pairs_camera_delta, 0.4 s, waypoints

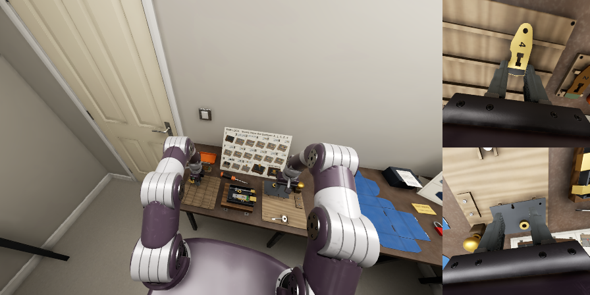R 328 226 804, 0 70 71, -98 -14 14, 42. L -145 216 944, 0 71 70, 21 -69 70, 29. Base. Camera 1748, 0 -71 -70

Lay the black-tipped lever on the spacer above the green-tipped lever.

L: position x=+3 y=-16 z=-17 rotation rx=+0.1 ry=+0.0 rz=+0.0 grip=-9 | base forward=+0 left=+0 turn_left=+0.0
